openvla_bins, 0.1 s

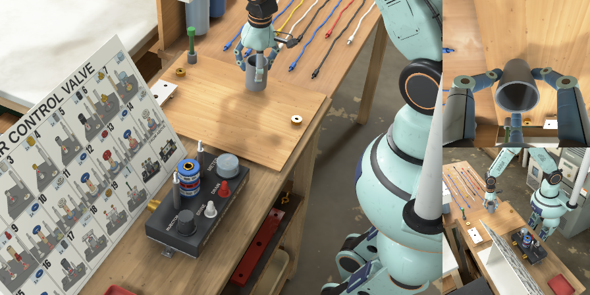R 94 -205 1608, -1 71 71, -84 38 -39, 53, tips 0 -33 147, 30 18 147, -30 17 146. Base. Camera 1067, 1 -71 -71

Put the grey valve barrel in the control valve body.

125 127 116 128 128 128 68 128 128 128 128 128 128 128 128 128 128 128 128
